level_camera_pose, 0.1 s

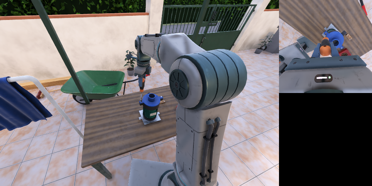R 15 369 498, -3 100 1, 43 0 90, 31. Base. Head 7 42. Camera 751, 0 67 74, 100 0 0
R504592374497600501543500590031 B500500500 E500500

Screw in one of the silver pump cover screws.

R504590375497600501529500596000 E499500
